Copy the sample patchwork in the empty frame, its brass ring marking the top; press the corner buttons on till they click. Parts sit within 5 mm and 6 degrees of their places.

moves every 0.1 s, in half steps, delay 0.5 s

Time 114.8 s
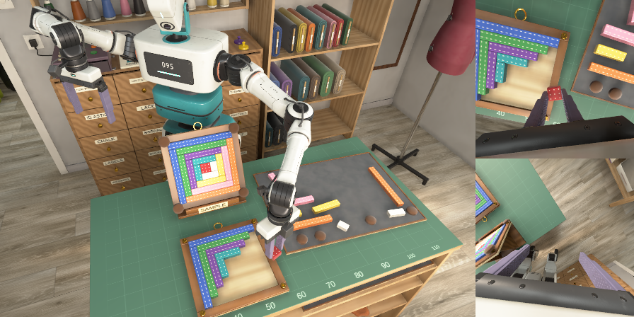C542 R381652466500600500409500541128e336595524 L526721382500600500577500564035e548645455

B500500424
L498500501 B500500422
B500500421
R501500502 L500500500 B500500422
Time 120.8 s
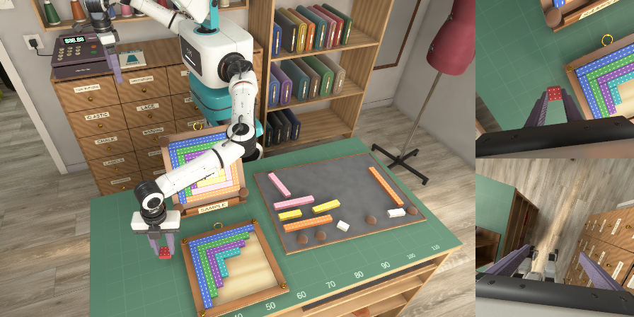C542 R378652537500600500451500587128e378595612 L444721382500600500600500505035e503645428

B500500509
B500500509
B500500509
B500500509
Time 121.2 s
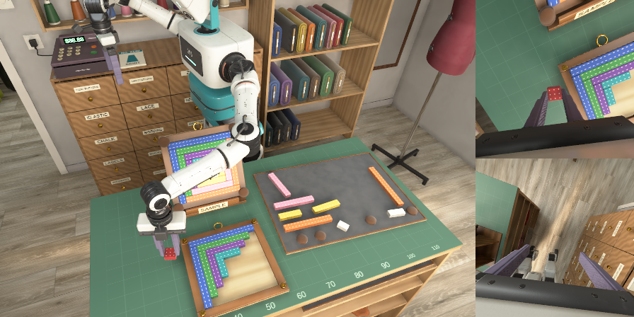C542 R378652535500600500449500586128e377595609 L448721381500600500600500507035e506645428

B500500509
B500500508
B500500508
B500500509
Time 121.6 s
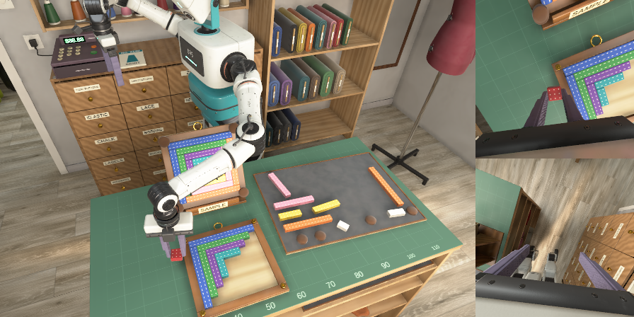C542 R379652532500600500447500585128e375595606 L453721380500600500599500510035e510645429

B500500509
B500500508
B500500507
B500500507
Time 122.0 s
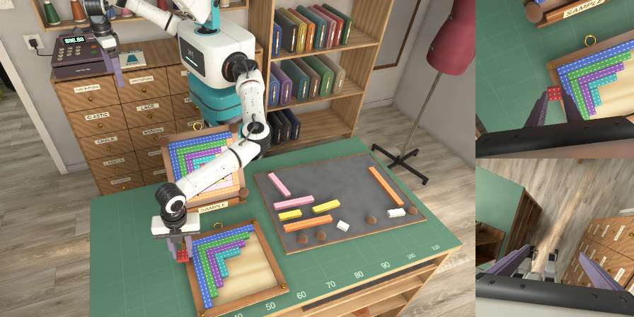C542 R380652529500600500445500583128e374595603 L458721379500600500599500513035e513645430

B500500507
B500500507
B500500507
B500500506
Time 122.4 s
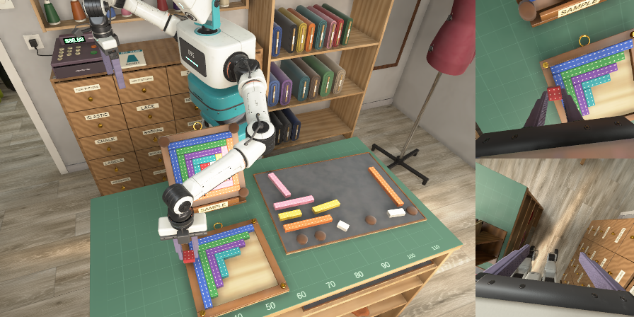C542 R381652526500600500442500582128e373595600 L463721379500600500599500516035e517645431

B500500506
B500500505
B500500505
B500500504
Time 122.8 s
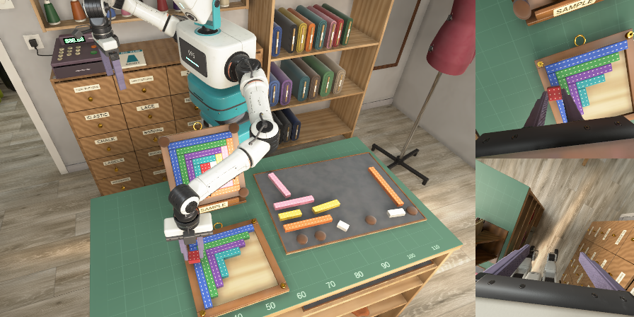C542 R382652524500600500441500580128e372595598 L467721378500600500598500518035e520645431

B500500503
B500500503
hold
B500500502
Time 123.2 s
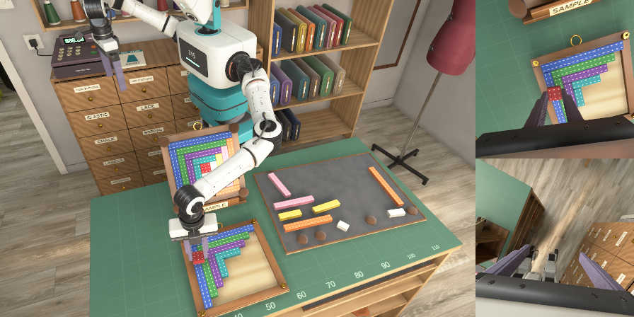C542 R383652522500600500439500579128e372595596 L470721378500600500598500519035e522645432

hold
hold
B500500501
B500500504
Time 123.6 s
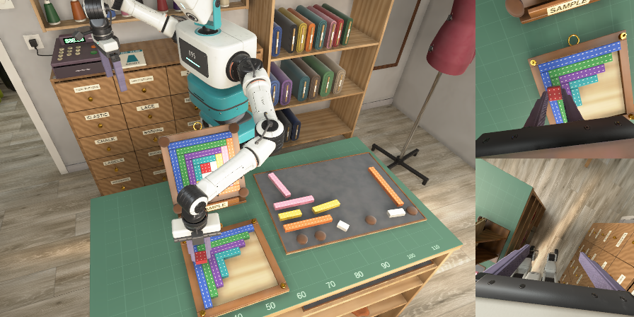C542 R383652521500600500438500579128e372595595 L472721378500600500598500520035e523645432

B500500507
B500500510
B500500512
B500500514
B500500515
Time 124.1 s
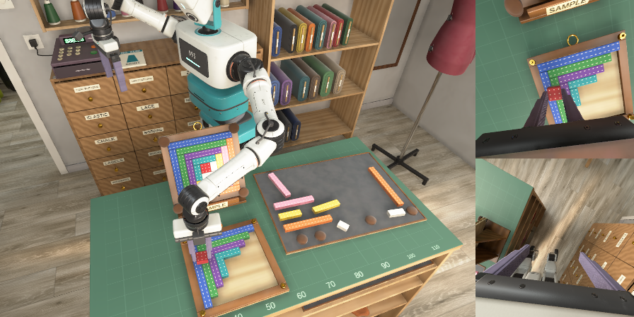C542 R383652521500600500438500579128e371595594 L473721378500600500598500521035e524645433

B500500516
B500500516
B500500514
B500500512
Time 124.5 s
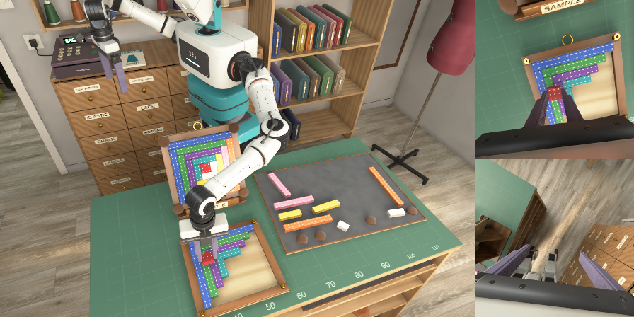C542 R385652518500600500436500577128e371595591 L478721378500600500597500523035e528645434

B500500510
B500500508
hold
hold
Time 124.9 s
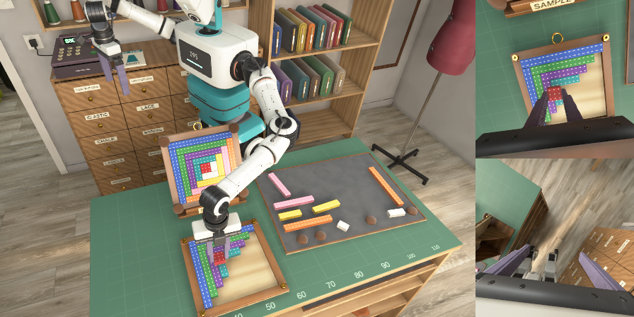C542 R387652514500600500433500574128e369595586 L486721378500600500596500528035e534645436

hold
L508506502500498500500
L517512502500496500500
L514514501
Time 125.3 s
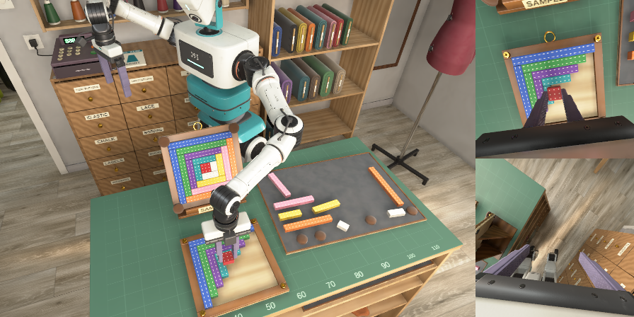C542 R389652510500600500430500571128e369595582 L493721378500600500595500531035e538645438

L505514501
L500518500
L498522501
L497520502
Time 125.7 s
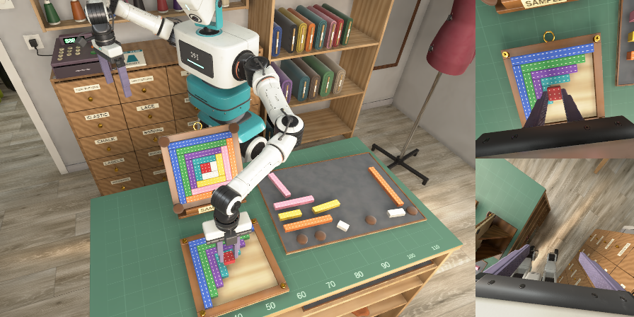C542 R389652510500600500430500571128e369595582 L494721378500600500595500532035e539645438

L494512501
L494506501
L497502502500500500510
L497502502500500500509
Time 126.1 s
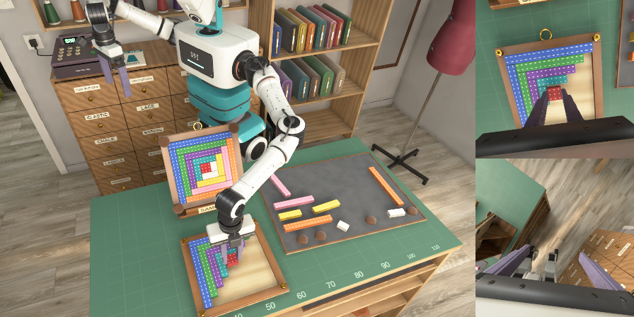C542 R389652510500600500430500571128e369595582 L496724378500600500594500533035e539646438

hold
L500500500
hold
hold
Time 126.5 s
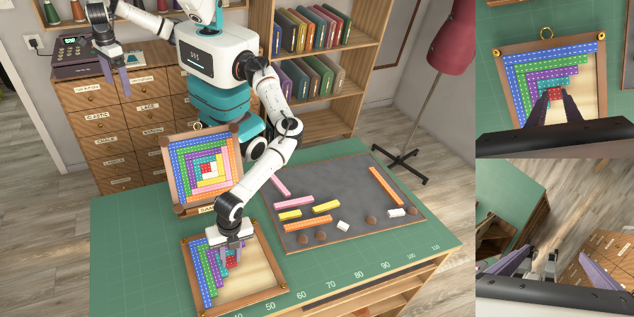C542 R389652510500600500430500571128e369595582 L495728378500600500594500533035e539647438

hold
hold
L504480502500500500491
L515460505500498500500
L540450514500492500500
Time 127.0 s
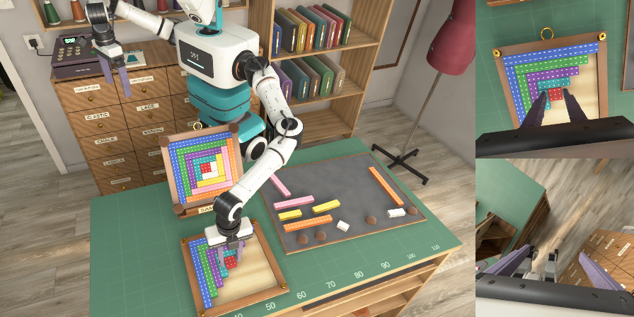C542 R389652510500600500430500571128e369595582 L494728379500600500594500533044e538647438

L567454524500488500500
L590464532502486499500
L600478537503484501500
L603490540503482501500
L602496538502482499500
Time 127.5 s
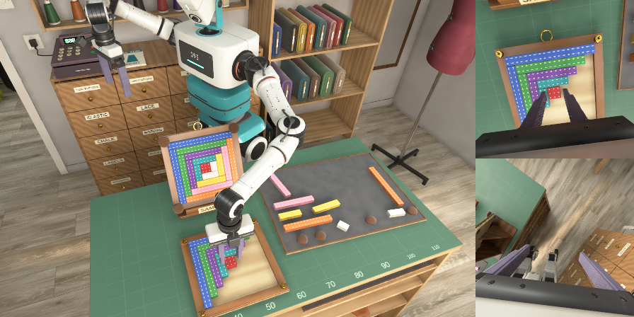C542 R389652510500600500430500571128e369595582 L496724379500600500594500533044e541646439

L602500538502482499500
L602500538501482502500
L605500539501484502500
L605500539502484499500e549476557
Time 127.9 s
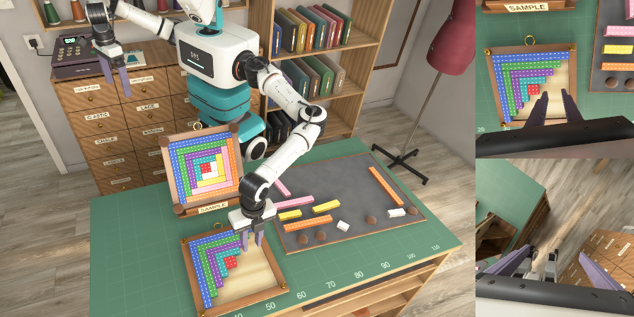C542 R389652510500600500430500571128e369595582 L514716386500600499590500543035e558640446

L604500537502482499500
L602500536500482500500
L605500539502482499500
L603500540502482499500
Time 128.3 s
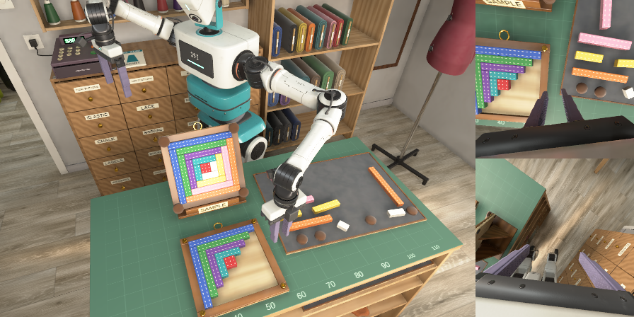C542 R389652510500600500430500571128e369595582 L536715394500600499583500555035e574633458

L604506537500482500500
L602514536500484500500e518494540
L587526531500486500500e513504527
L569534525500488500500e508506518
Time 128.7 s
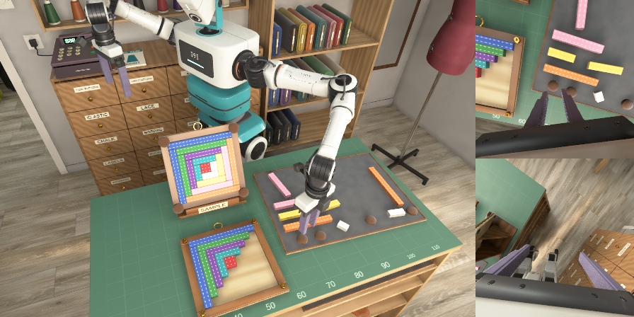C542 R389652510500600500430500571128e369595582 L559715402500600500575500566035e584628471

L544536516e503508505
L520532507501496497500
L505518501
hold
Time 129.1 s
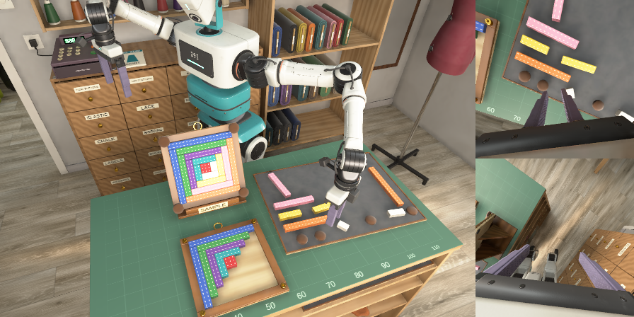C542 R389652510500600500430500571128e369595582 L582717411500600500566500575035e588624481

L500500500
hold
L499502498
L499514498498502501500
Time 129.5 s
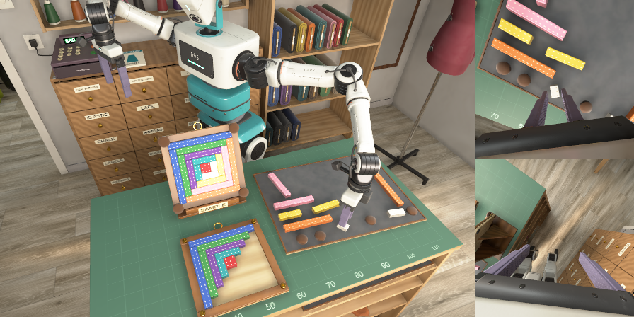C542 R389652510500600500430500571128e369596582 L592724414500600500561500579035e589626483

L499524498
L499524498
L499516498
L500508500
hold
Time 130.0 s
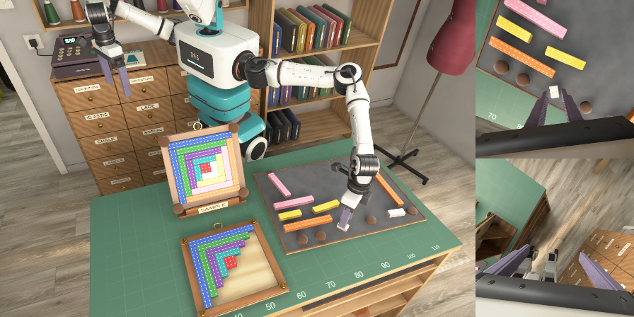C542 R389652510500600500430500571128e369596582 L593725415500600500561500579035e589626482

hold
L500500500500500500466
hold
hold
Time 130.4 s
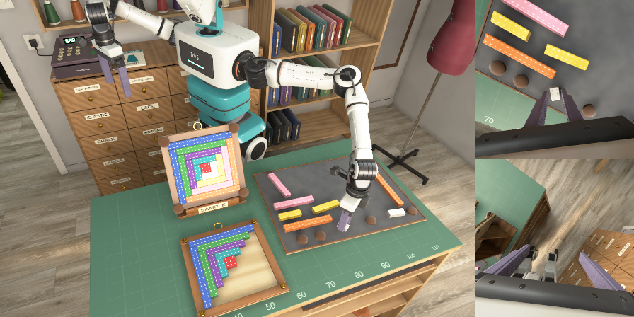C542 R389652510500600500430500571128e369596582 L592730414500600500561500579035e589627481

hold
hold
hold
L500482500
L497462499
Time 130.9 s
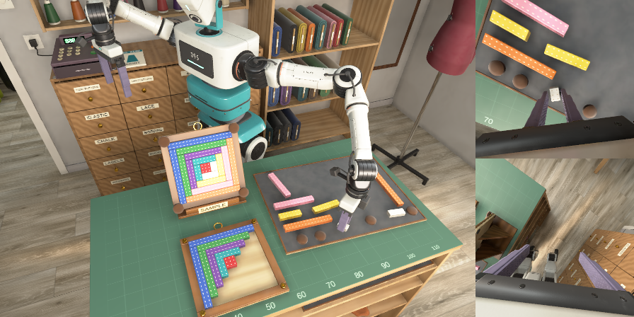C542 R389652510500600500430500571128e369596582 L592730414500600500561500579033e589627481

L475452493502504499500
L448452481503510501500e497494495
L426464471501514502500e493500483
L411478466500516500500e488508470
L404490465500516500500
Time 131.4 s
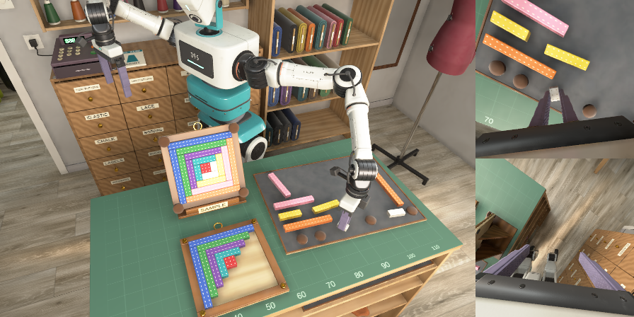C542 R389652510500600500430500571128e369596582 L592729414500600499561501579023e589627481

L403496463500518500500
L406500464500518500500
L406500464500518500500
L405500462498518501500
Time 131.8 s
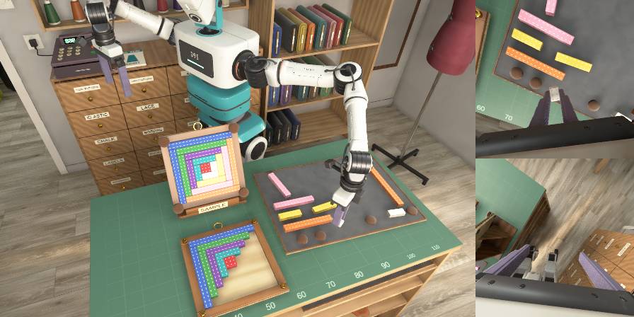C542 R389652510500600500430500571128e369595582 L582719410499600500566500575023e588625481

L403500463499518503500
L404500465500516500500
L406500464500516500500
L405500462498518501500
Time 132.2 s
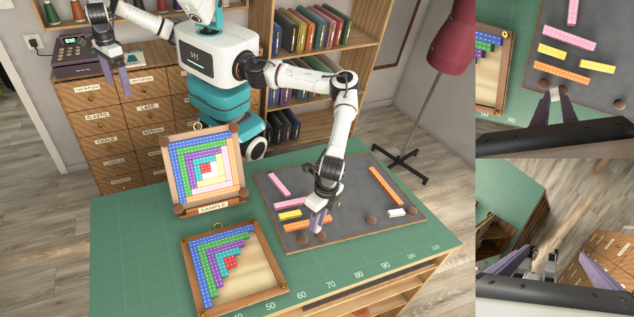C542 R389652510500600500430500571128e369595582 L564717404500600500575500567023e583628471

L405500462498518501500
L406500464500518500500
L407502466500518500500
L415508468497516499500e430516459
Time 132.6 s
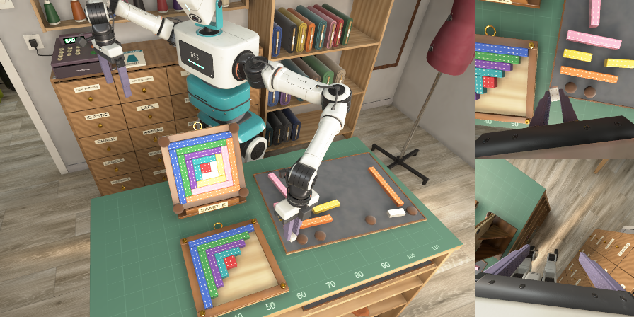C542 R389652510500600500430500571128e369595582 L540717395500600500584500555023e575633459

L430514474497512499500
L452516481498508501500
L475520489498504501500
L491514496498502501500
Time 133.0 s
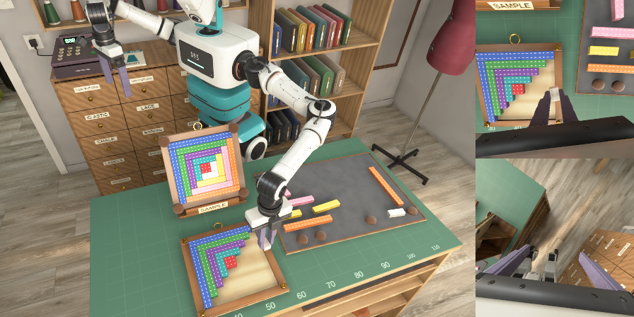C542 R389652510500600500430500571128e369595582 L519717387500600501590500543023e561640448

hold
L500500500
hold
L500502500
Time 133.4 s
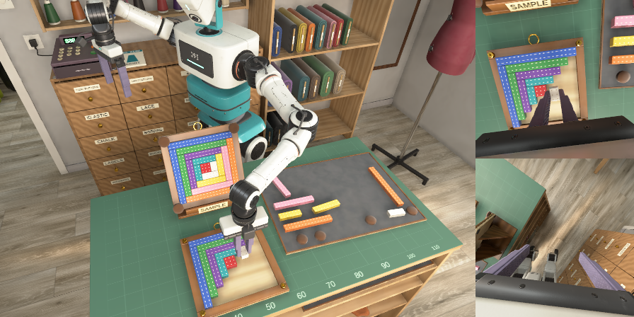C542 R388652510500600500430500571128e369595582 L504720381500600500594500534023e548643441

L497510499502502499500
L497520499
L499524498
L500522500
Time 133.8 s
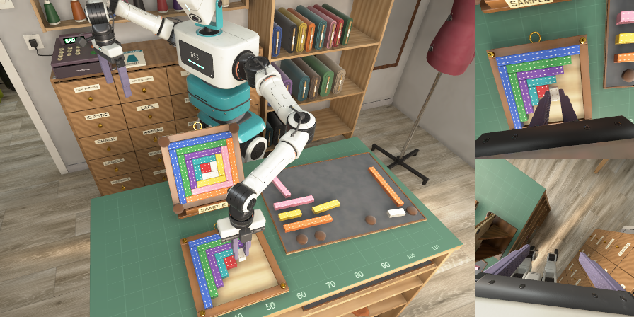C542 R389652510500600500430500571128e369595582 L503722380500600500594500533023e547644441

L497518502
L495512503
L497506502
L497502502500500500510
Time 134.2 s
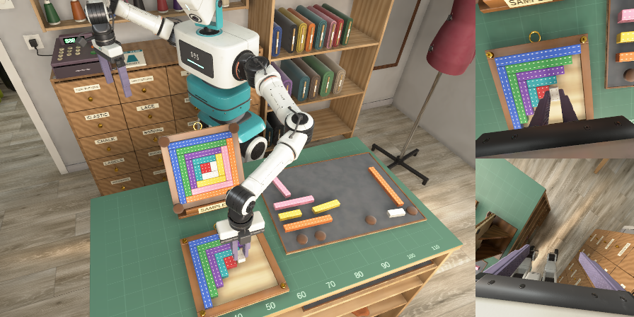C542 R389652510500600500430500571128e369595582 L502724380500600501595500532023e546645440

L498500501500500500509
L498500501
hold
hold
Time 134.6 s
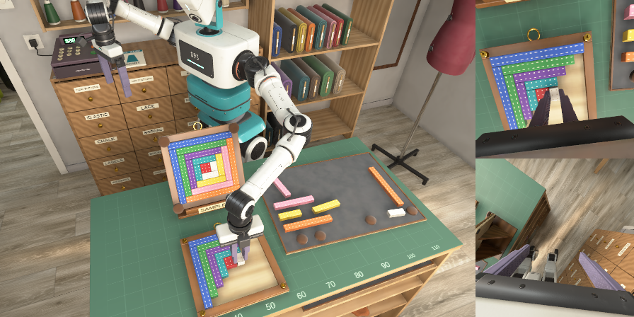C542 R389652510500600500430500571128e369595582 L502728380500600500595500532023e545646440

hold
hold
hold
hold
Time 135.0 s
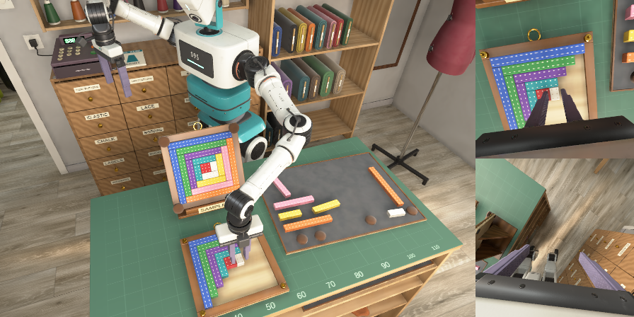C542 R389652510500600500430500571128e369595582 L502728381500600500595500532033e545646440

hold
L502500499
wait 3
L504480502500500500503
L514460504498496501500
L539452512498488501500
L567454524500482500500
L586464529501476502500
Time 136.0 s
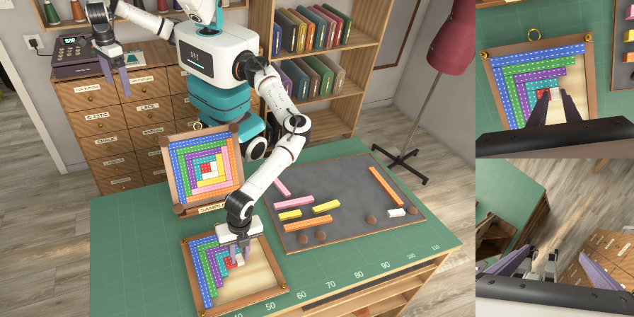C542 R389652510500600500430500571128e369595582 L502728381500600500595500532032e545646440

L594476531503472501500
L599488536502472499500
L601496535502472499500
L601500535503470501500
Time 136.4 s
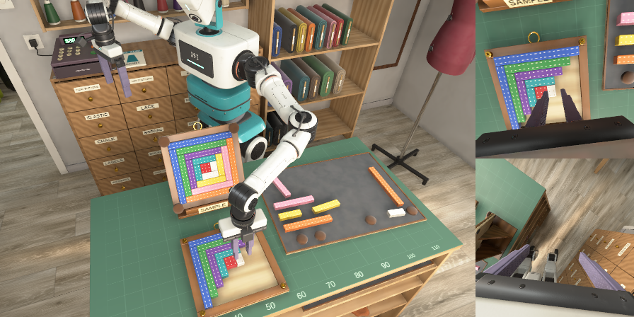C542 R388652510500600500430500571128e369595582 L506721382500600499593500536034e550643442

L601502535500470500500
L601500535500470500500e548474556
L601500535502472499500e541484552
L601500535502472499500e535484549
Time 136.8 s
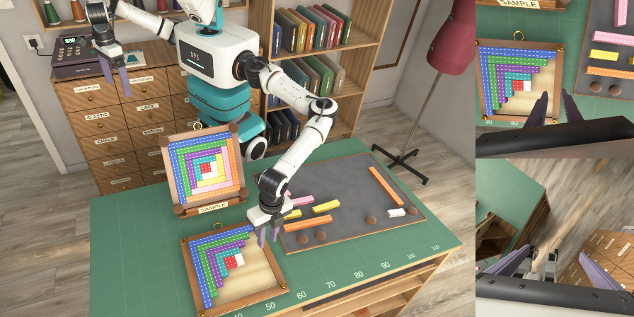C542 R389652510500600500430500571128e369595582 L526715389500600499584500554035e567637452

L602500534500470500500
L603500535500470500500
L601500535500472500500
L601500535502472499500
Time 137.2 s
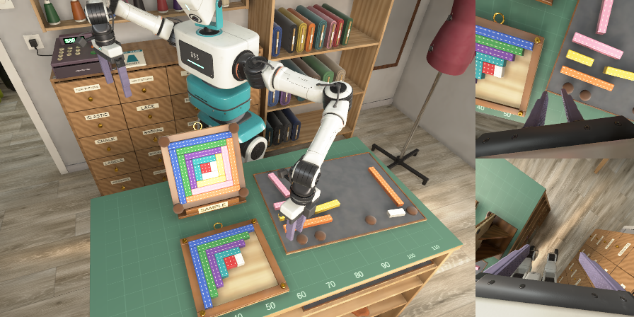C542 R389652510500600500430500571128e369596582 L548716397500600499570501572035e578631464

L602500534502470499500e515496535
L602500534500470500500
L601500535500472500500
L601500535500472500500
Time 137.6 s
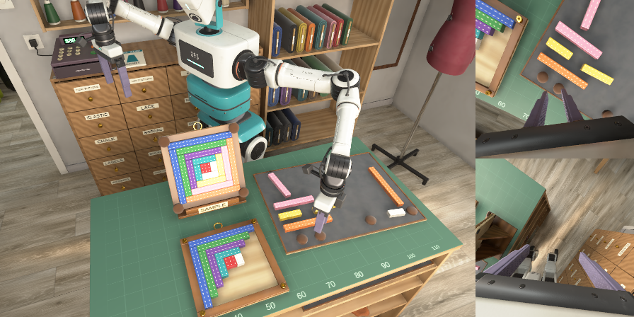C542 R389652510500600500430500571128e369595582 L570715404500600500552501585035e586626475

L601502535500470500500
L601500535501470497500e507514512
L601502535501472497500
L600508533500472500500
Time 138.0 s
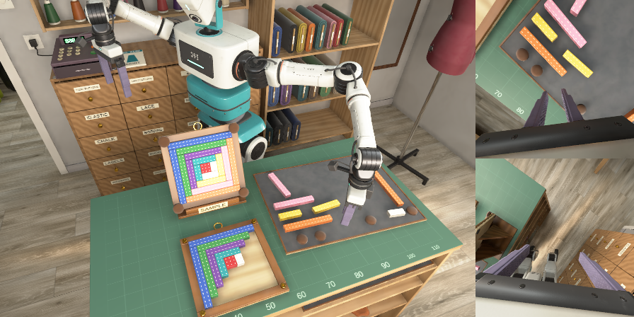C542 R389652510500600500430500571128e369596582 L593716412499600500532500595035e589625483

L597516532500472500500
L585528527501476497500
L568534523501480497500
L542534513501488497500
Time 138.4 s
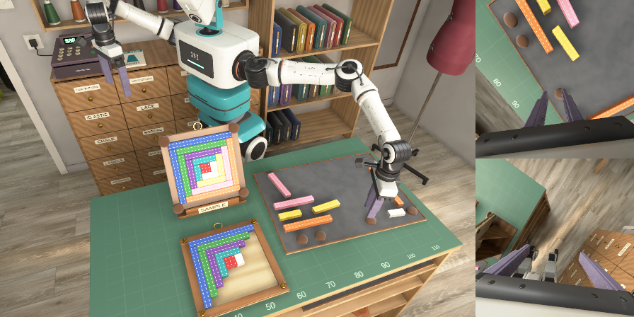C542 R389652510500600500430500571128e369595582 L612716419499600500512500599035e591626487

L521530504501494497500
L509518499
hold
hold
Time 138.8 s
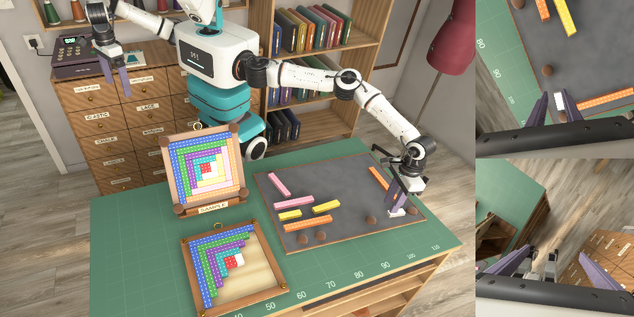C542 R389652510500600500430500571128e369595582 L633718426499600500491500600035e590633483

L500500500
hold
L500502500
L498512501
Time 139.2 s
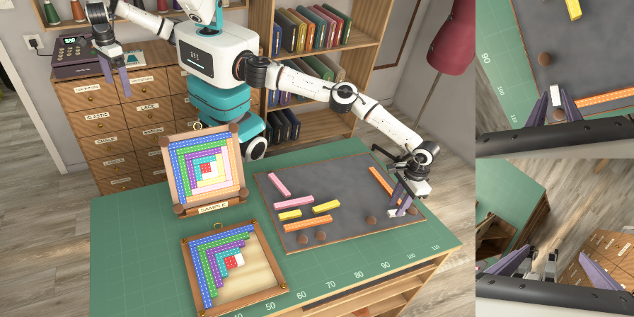C542 R389652510500600500430500571128e369595582 L641725428499600500483500599035e587641478

L498522501498500501500
L500520500
L500512500
L500506500
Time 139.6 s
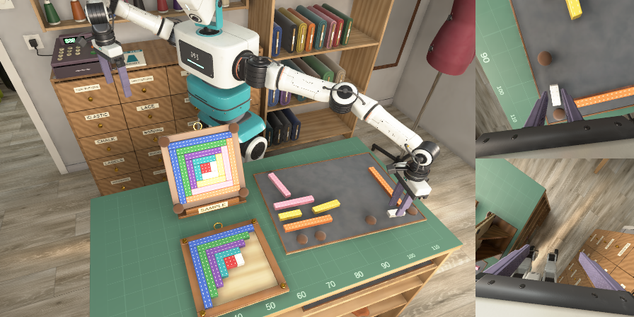C542 R389652510500600500430500571128e369595582 L641726429500600500483500599035e587640478

hold
hold
L500500500500500500465
hold
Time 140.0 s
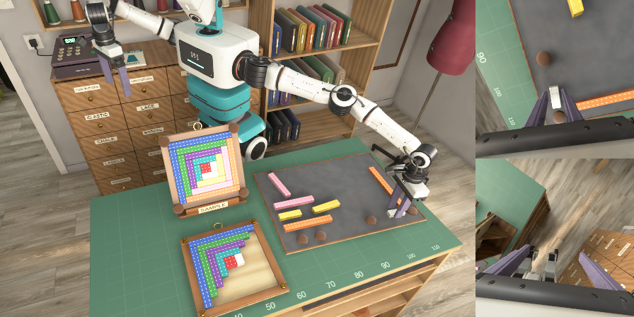C542 R389652510500600500430500571128e369595582 L641729429500600500483500599035e587643477

hold
hold
hold
hold
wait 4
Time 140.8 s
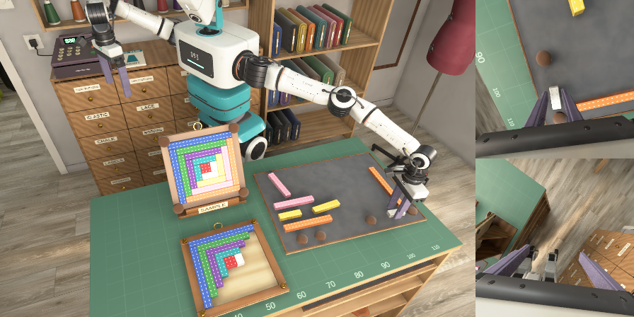C542 R389652510500600500430500571128e369595582 L641730429500600499483500599035e587644477

L500480500502500499500
L495462499
Re500500500 L469452490500498500500e518450536
L441450478e519442545
L418462466500498500500e511448531
L402480462500496500500e505462513
